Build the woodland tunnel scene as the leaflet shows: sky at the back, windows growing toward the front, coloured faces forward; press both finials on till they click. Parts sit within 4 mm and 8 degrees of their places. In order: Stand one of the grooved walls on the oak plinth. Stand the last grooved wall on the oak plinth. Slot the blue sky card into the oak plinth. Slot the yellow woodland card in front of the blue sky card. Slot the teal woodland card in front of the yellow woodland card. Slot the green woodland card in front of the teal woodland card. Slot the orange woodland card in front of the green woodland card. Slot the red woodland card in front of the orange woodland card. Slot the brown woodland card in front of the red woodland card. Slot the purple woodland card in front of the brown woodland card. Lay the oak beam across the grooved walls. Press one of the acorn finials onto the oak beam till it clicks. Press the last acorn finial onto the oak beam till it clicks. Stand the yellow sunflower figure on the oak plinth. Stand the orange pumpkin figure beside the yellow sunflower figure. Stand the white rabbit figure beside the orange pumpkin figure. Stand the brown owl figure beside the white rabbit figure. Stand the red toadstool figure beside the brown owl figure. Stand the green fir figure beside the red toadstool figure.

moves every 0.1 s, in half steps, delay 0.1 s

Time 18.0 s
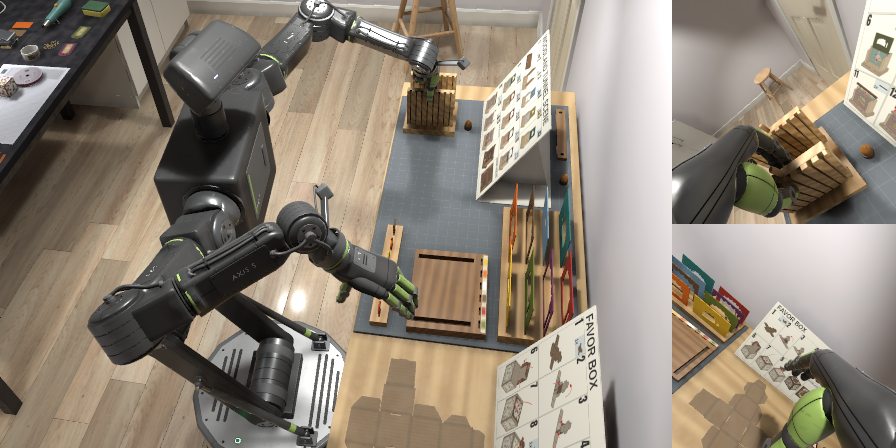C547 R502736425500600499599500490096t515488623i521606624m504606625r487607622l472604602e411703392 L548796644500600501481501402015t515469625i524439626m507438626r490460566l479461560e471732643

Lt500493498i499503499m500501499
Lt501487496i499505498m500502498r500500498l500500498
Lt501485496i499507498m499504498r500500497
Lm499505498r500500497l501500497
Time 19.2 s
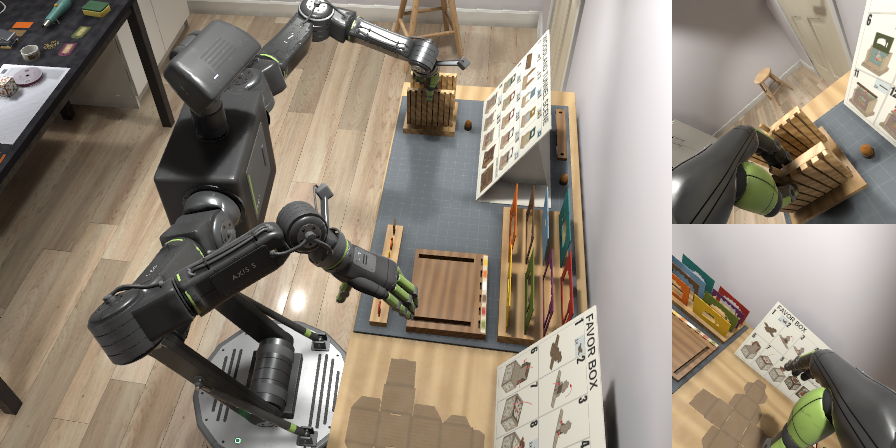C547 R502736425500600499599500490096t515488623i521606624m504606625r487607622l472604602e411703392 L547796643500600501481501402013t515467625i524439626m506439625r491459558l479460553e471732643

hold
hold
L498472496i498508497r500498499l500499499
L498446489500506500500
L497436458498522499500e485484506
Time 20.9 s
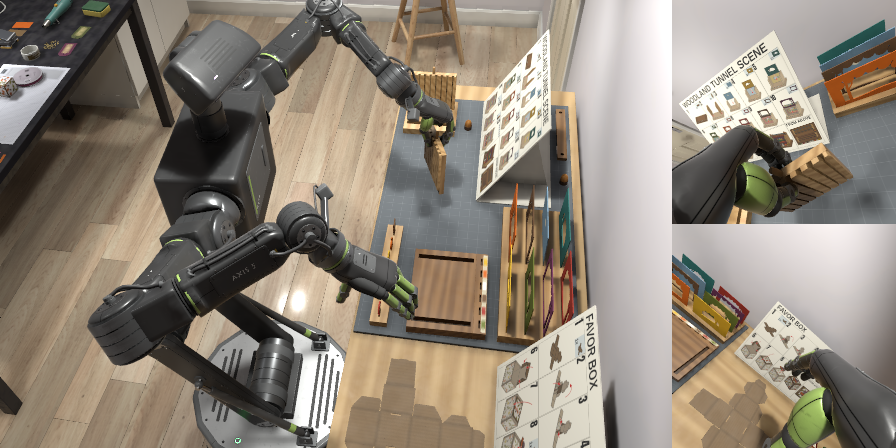C547 R502736424500600499599500490096t515488623i521606624m504606625r487607622l472604602e411703392 L544783568500600500400500498013t515468625i524440625m506439625r490457555l478458550e482725635

L493496375498564499500e552486454
L493498375497566500500e553484445
L492496377499566502500e554486438
L492496377498564499500e553496435
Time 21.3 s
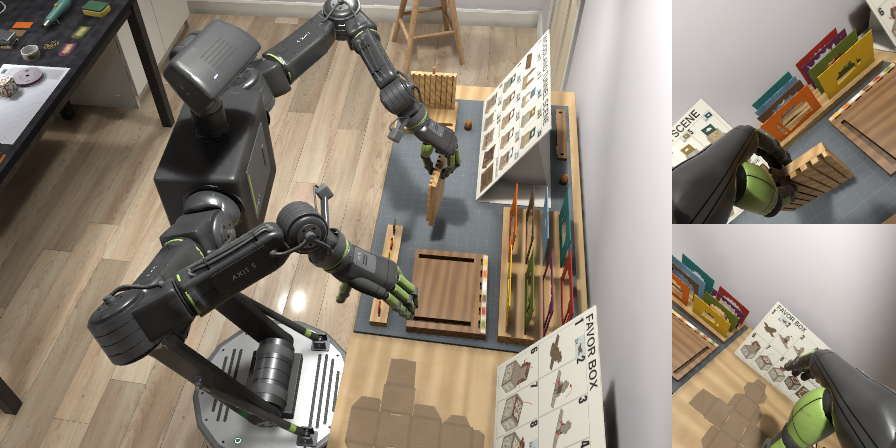C547 R502736424500600499599500490096t515488623i521606624m504606625r487607622l472604602e411703392 L543784545499600501408499540013t515468625i524440625m506439625r490457555l478458550e494722623

L495494376498564499500e553496425
L493496375497566500500e553502415
L493498375497564500500e550510410
L495496376498564499500e546518405
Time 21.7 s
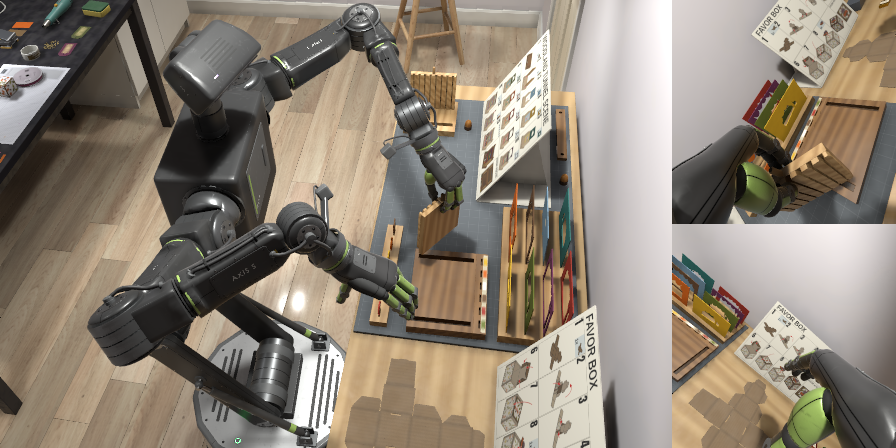C547 R502736424500600499599500490096t515488623i521606624m504606625r487607622l472604602e411703392 L541784518499600501438498578013t515468625i524440625m506439625r490457555l478458550e505722606

L495496376498564499500e541528398
L495496376498564499500e535540389
L492498380498564499500e527548376
L493498382498562499500e515546369
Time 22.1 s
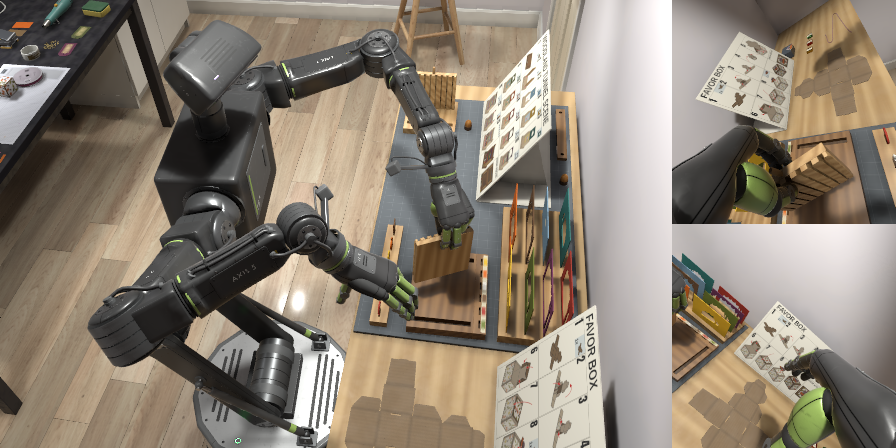C547 R502736424500600499599500490096t515488623i521606624m504606625r487607622l472604602e411703392 L540783487500600502487498599013t515468625i524440625m506439625r490457555l478458550e513730582

L493502395498556499500e501538371
L494516431498538499500
L494528468498520499500
L498522493
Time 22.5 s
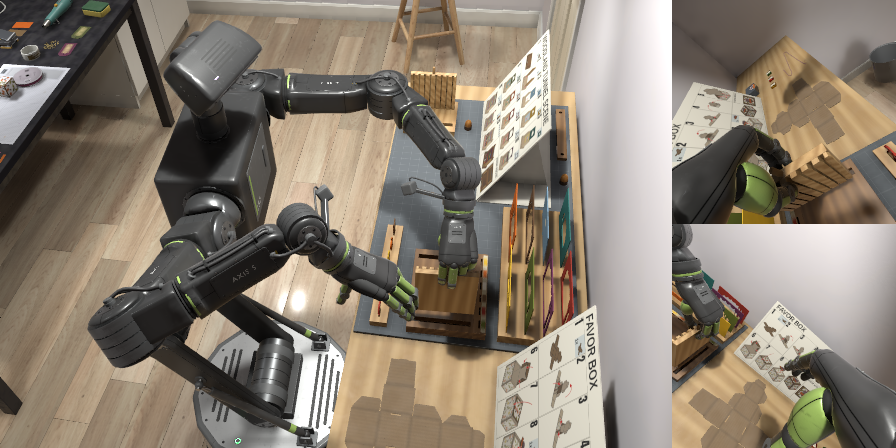C547 R502736424500600499599500490096t515488623i521606624m504606625r487607622l472604602e411703392 L539786471500600502516498599013t515468625i524440625m506439625r490457555l478458550e513737562

hold
hold
hold
hold
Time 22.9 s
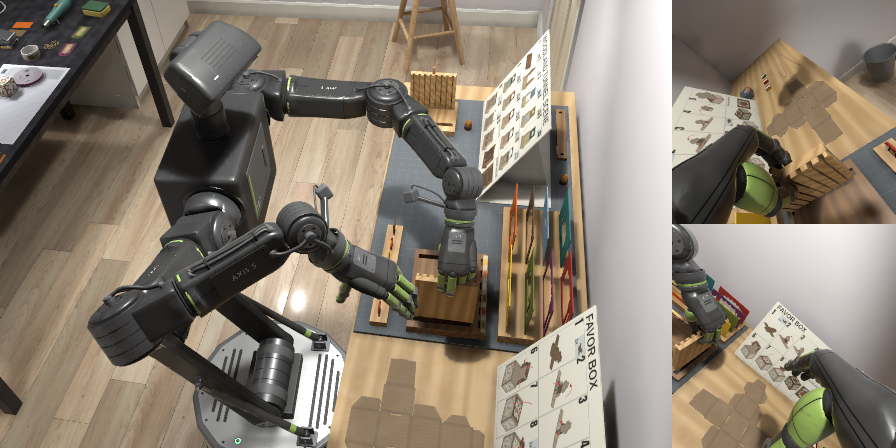C547 R502736424500600499599500490096t515488623i521606624m504606625r487607622l472604602e411703392 L539788471500600501517499598013t515468625i524440625m506439625r490457555l478458550e513738561

hold
hold
hold
L498496506
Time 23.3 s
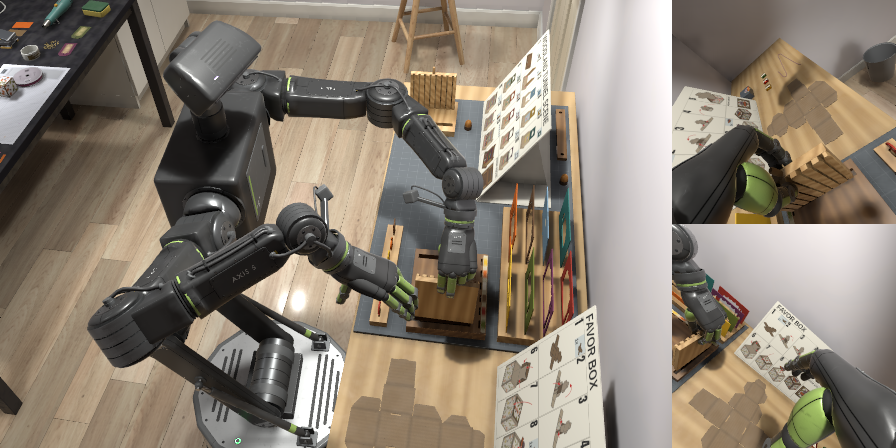C547 R502736424500600499599500490096t515488623i521606624m504606625r487607622l472604602e411703392 L539789471500600501517499599013t515468625i524440625m506439625r490457555l478458550e513738561

L497496508
L498496506
hold
hold
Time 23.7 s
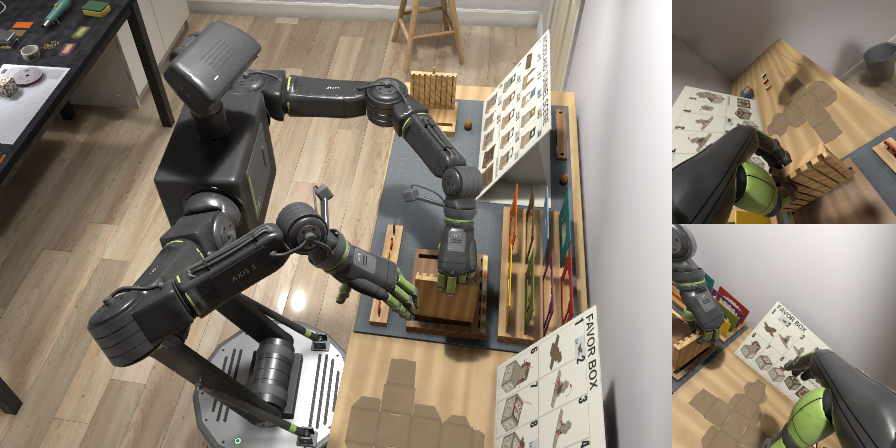C547 R502736424500600499599500490096t515488623i521606624m504606625r487607622l472604602e411703392 L540788471500600501517499599013t515468625i524440625m506439625r490457555l478458550e513738562

hold
L491504498498498499500
L485510496500496497500
L488508499
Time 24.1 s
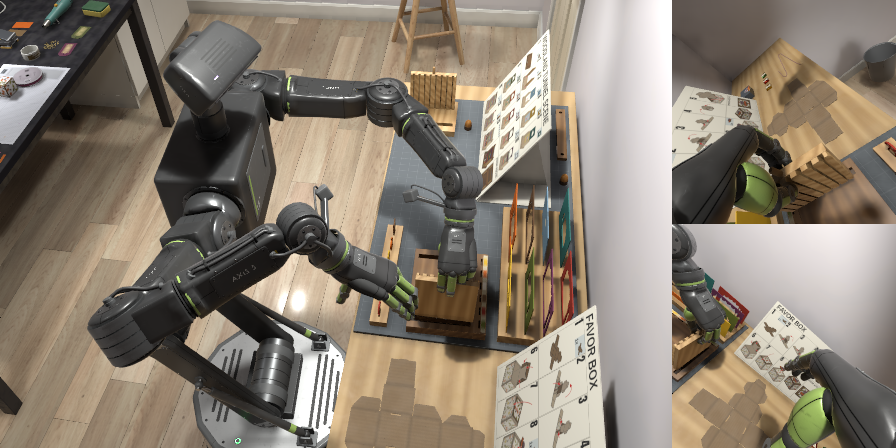C547 R502736424500600499599500490096t515488623i521606624m504606625r487607622l472604602e411703392 L538790471501600501516499599013t515468625i524440625m506439625r490457555l478458550e513739562

L494500501500498500500
hold
hold
hold
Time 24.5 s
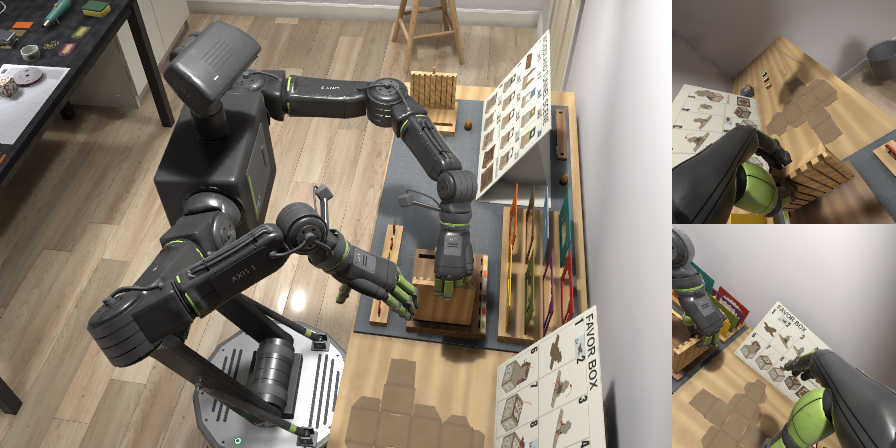C547 R502736424500600499599500490096t515488623i521606624m504606625r487607622l472604602e411703392 L538790470501600501515499599013t515468625i524440625m506439625r490457555l478458550e513739562

hold
hold
L499498502
hold
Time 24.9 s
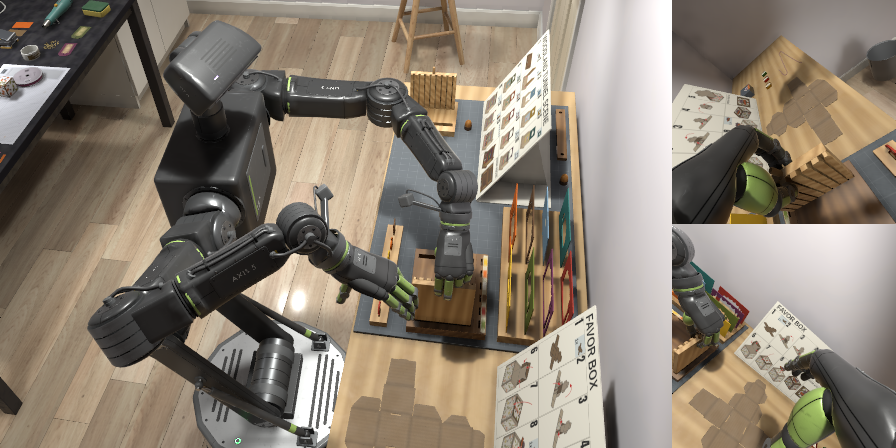C547 R502736424500600499599500490096t515488623i521606624m504606625r487607622l472604602e411703392 L538790470501600501515499599013t515468625i524440625m506439625r490457555l478458550e513739562

L499498502t503487496i499507498m500506497
L499502502
L496506502
L496508502
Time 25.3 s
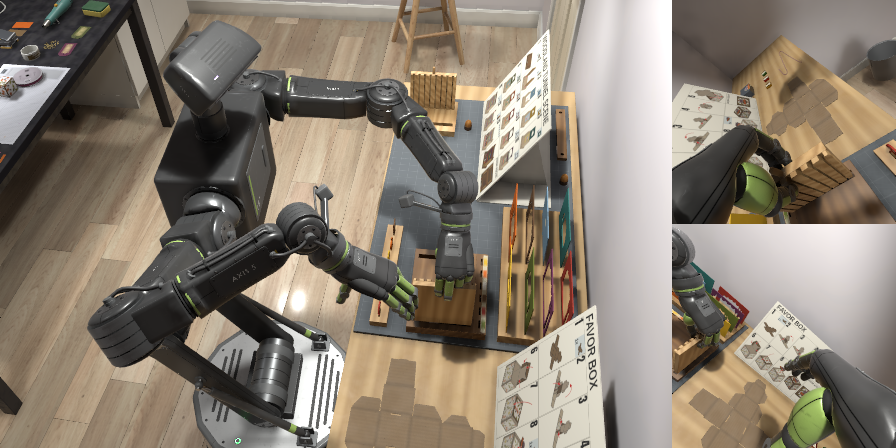C547 R502736424500600499599500490096t515488623i521606624m504606625r487607622l472604602e411703392 L538791470501600501515499599013t516468625i524439626m506439625r490457555l478458550e513740562

L498508503
L498508503
hold
Lm500504499
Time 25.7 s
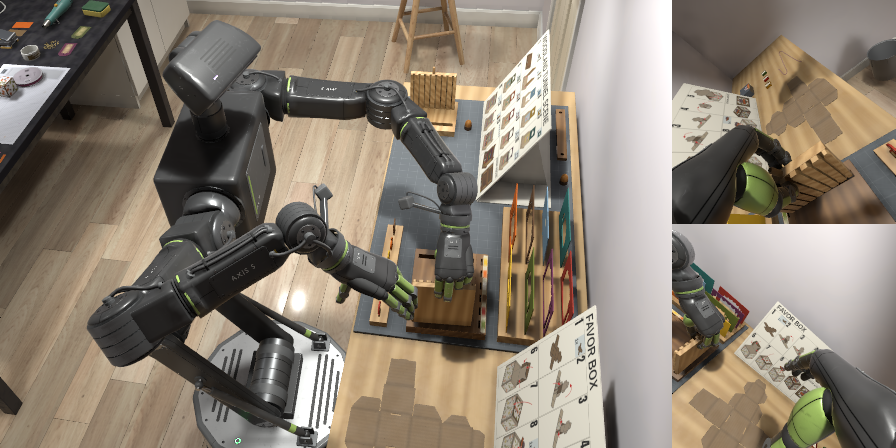C547 R502736424500600499599500490096t515488623i521606624m504606625r487607622l472604602e411703392 L538792470501600501515499599013t516468625i524440626m506439624r490457555l478458550e513740562

hold
hold
L498498503
L498490503
L499482502
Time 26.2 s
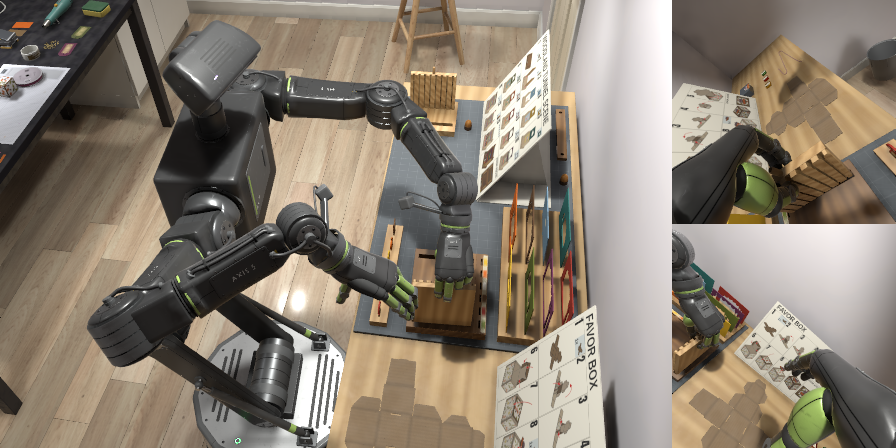C547 R502736424500600499599500490096t515488623i521606624m504606625r487607622l472604602e411703392 L538792470501600501515499599013t516468625i524439626m506439625r490457555l478458550e513740562

L499476502498500499500
L498482503
hold
hold
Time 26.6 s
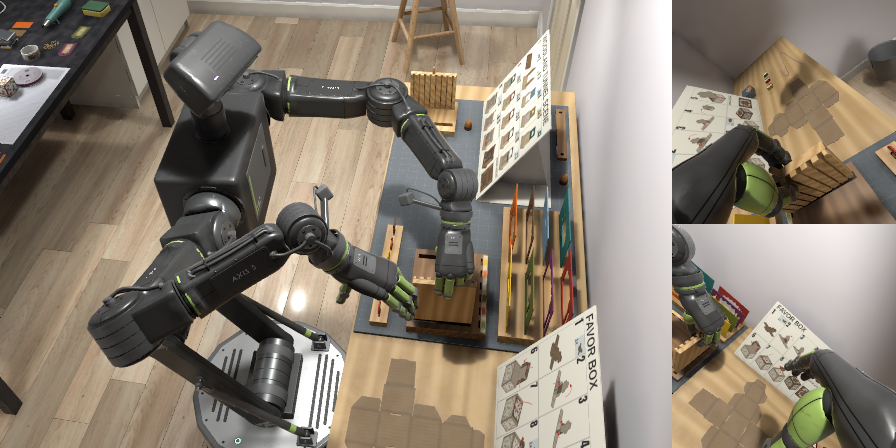C547 R502736424500600499599500490096t515488623i521606624m504606625r487607622l472604602e411703392 L538789470501600501515499599013t516468625i524439626m506439625r490457555l478458550e513739562

hold
Lt501487496
hold
L496496502
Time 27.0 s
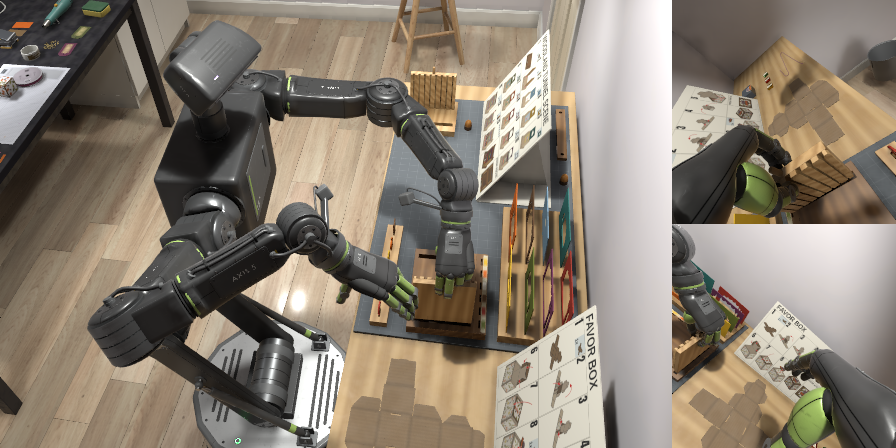C547 R502736424500600499599500490096t515488623i521606624m504606625r487607622l472604602e411703392 L538789470501600501515499599013t515468625i524439626m506439625r490457555l478458550e513739562

hold
L497496500
hold
hold
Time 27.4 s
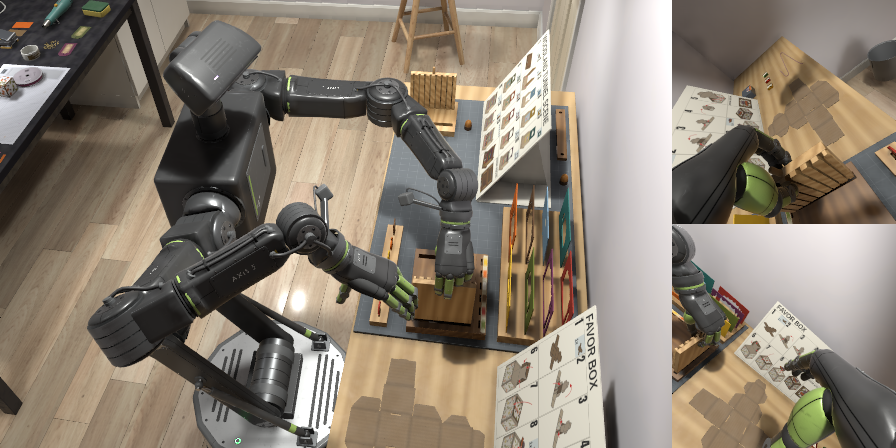C547 R502736424500600499599500490096t515488623i521606624m504606625r487607622l472604602e411703392 L538789470501600501515499599013t515468625i524439626m506439625r490457555l478458550e513739562

hold
L496504505
L495508506500502500500
L498506506
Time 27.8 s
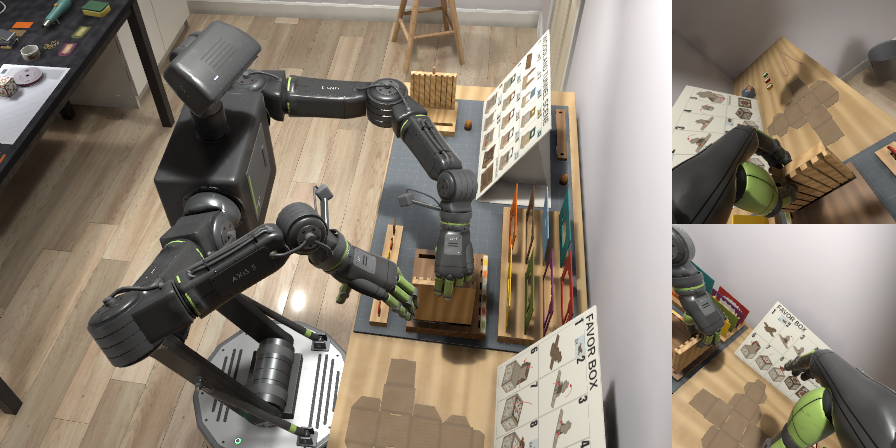C547 R502736424500600499599500490096t515488623i521606624m504606625r487607622l472604602e411703392 L538790470501600501515499599013t515468625i524439626m506439625r490457555l478458550e513739562

hold
hold
hold
hold
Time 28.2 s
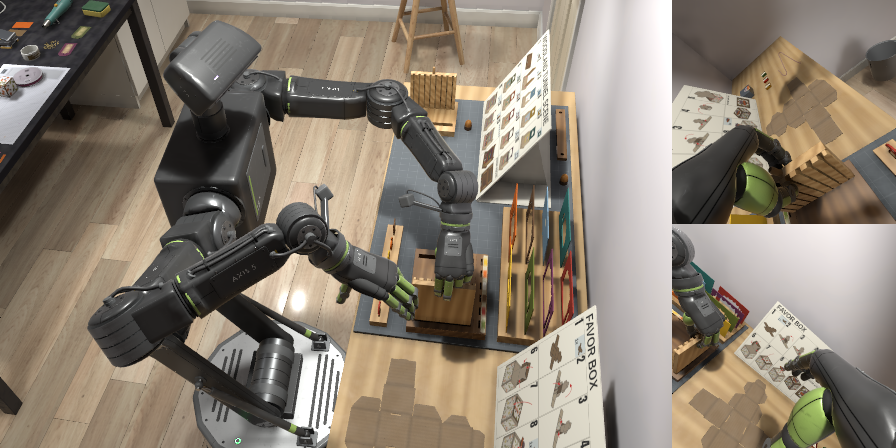C547 R502736424500600499599500490096t515488623i521606624m504606625r487607622l472604602e411703392 L538791470501600501516499599013t515468625i524439626m506439625r490457555l478458550e513740562

L497498500500502500500
hold
L499498502
L498502503e500494497
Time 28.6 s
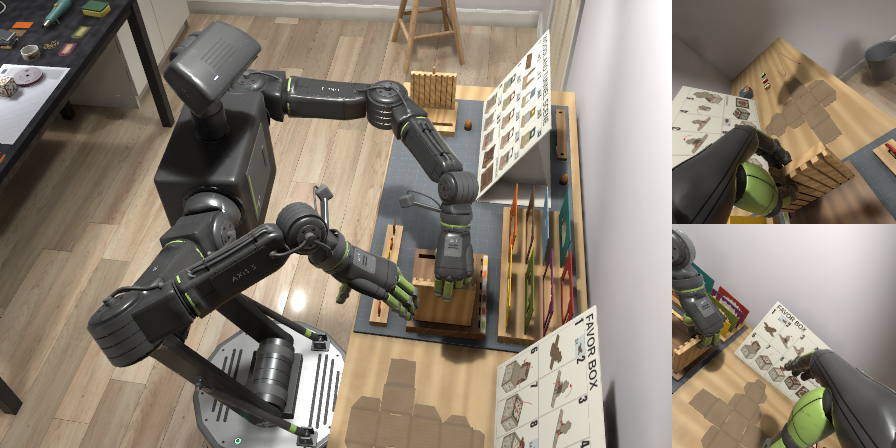C547 R502736424500600499599500490096t515488623i521606624m504606625r487607622l472604602e411703392 L538791470501600501517499599013t515468625i524439626m506439625r490457555l478458550e513740562

L498506503
L498508503
L499508502
hold
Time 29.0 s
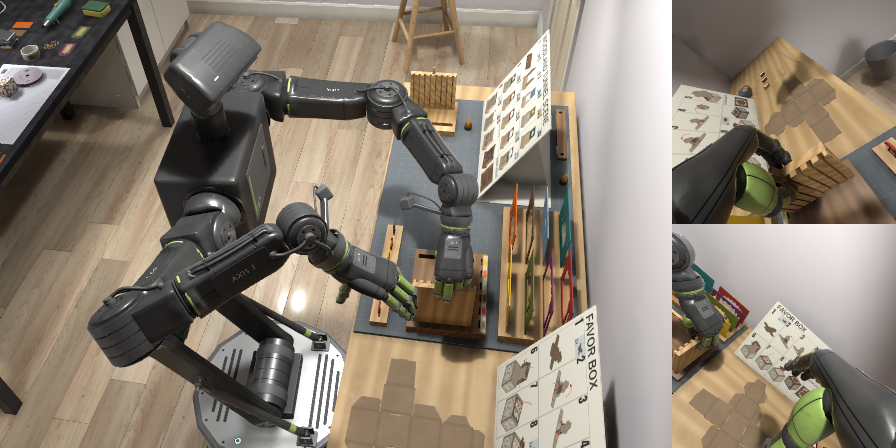C547 R502736424500600499599500490096t515488623i521606624m504606625r487607622l472604602e411703392 L538793470501600501517499599013t515468625i524439626m506439625r490457555l478458550e513740562

hold
hold
L496502505
L496506505
L498510506
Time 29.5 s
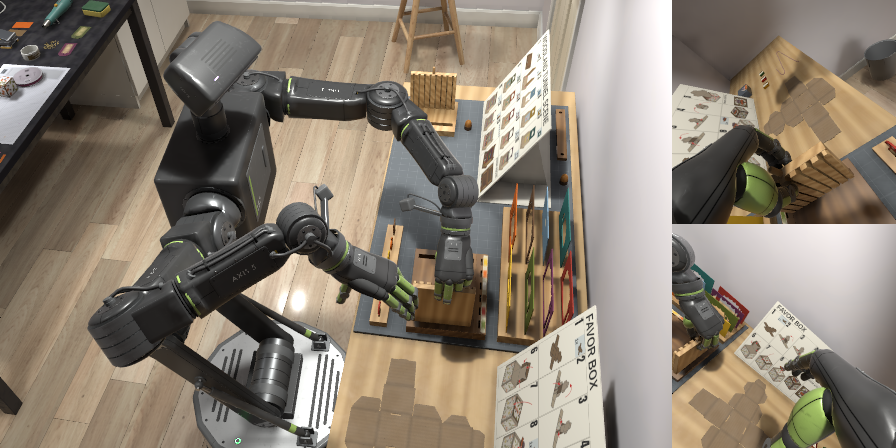C547 R502736424500600499599500490096t515488623i521606624m504606625r487607622l472604602e411703392 L538795470501600501517499599013t515468625i524439626m506439625r490457555l478458550e513741562

L498508506t500491497i499506498m500504498
L498504503t500497499i500502499m500501499
L498502503t500501500i500499500m500499500
Lt500503500i500496500m500496500
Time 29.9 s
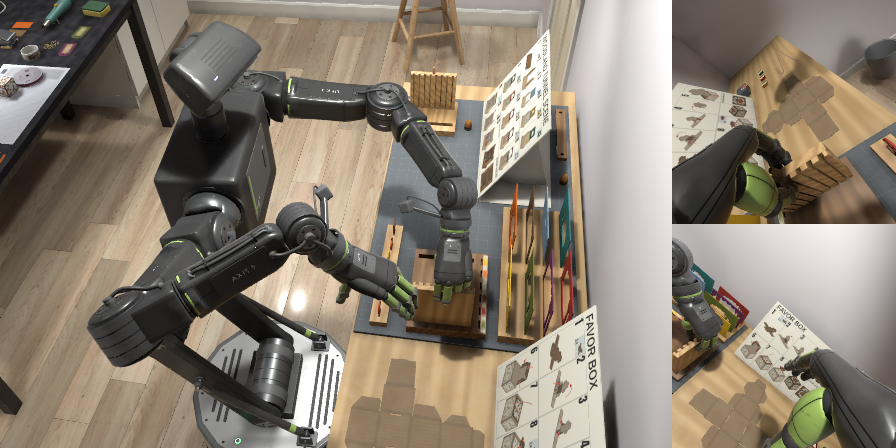C547 R501736424500600499599500490096t515488623i521606624m504606625r487607622l472604602e411703392 L538796471501600501517499599015t515469625i524439626m507438625r490457555l478458550e513742562

Lt500505500i500495500m500495500
Lt500507500i500492500m500492501r500502504l500502504
Lt500505500m500495501r500501503l500501503
Lt500502500i500497500r500502506l501502505
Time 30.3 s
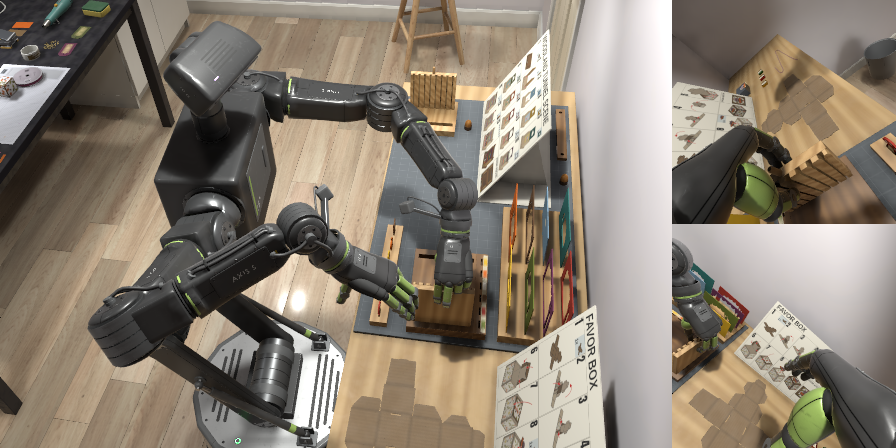C547 R502736424500600499599500490096t515488623i521606624m504606625r487607622l472604602e411703392 L538796471501600501517499599030t515476625i524431626m507431625r490458558l478460553e513742562

hold
Ll500500502
Lr500500502l500500502
Lr500500502
Lr500500502
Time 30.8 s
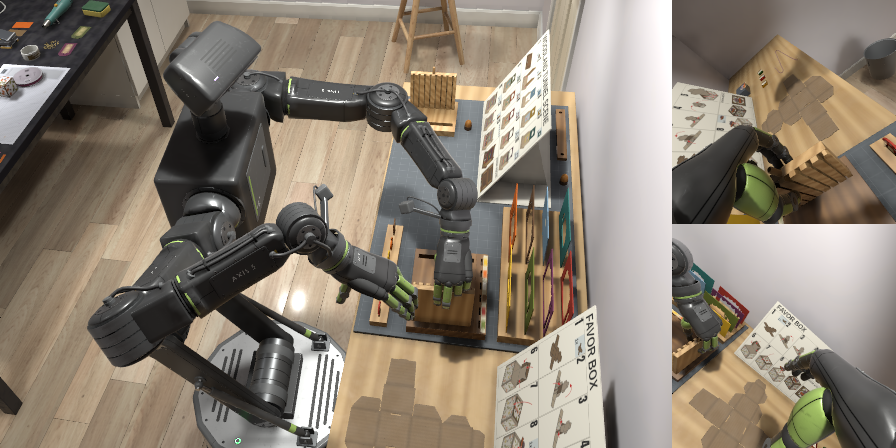C547 R502736424500600499599500490096t515488623i521606624m504606625r487607622l472604602e411703392 L538796471501600501517499599030t515476625i524430626m507431626r490460564l478461558e513742562

Lr500500502l500500502
Lr500500502
L499492502l501500501
L499470502
L498442503
L498412509500498500500
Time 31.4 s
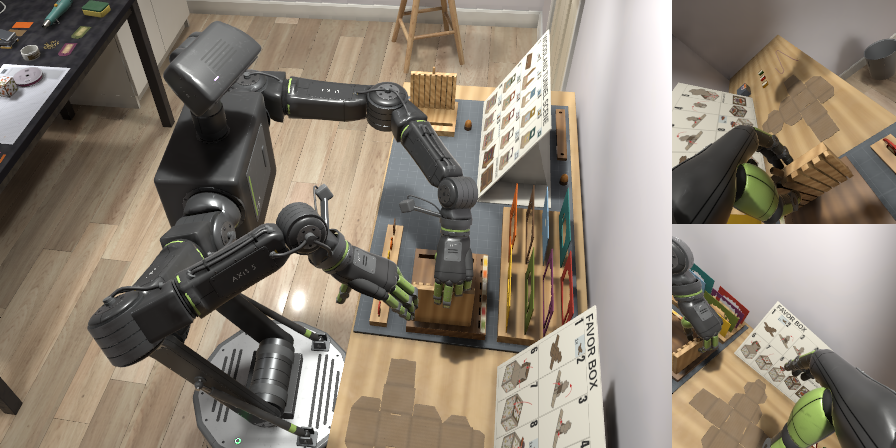C547 R502736424500600499599500490096t515488623i521606624m504606625r487607622l472604602e411703392 L538790471501600501517499599030t515476625i524430626m507431626r490460566l479461559e513739562

L501398523500490500500t500505500i499495500m500495500e503442520
L504426565500472500500e502440574
L506468609500452500500
L508494633499442502500i500499500
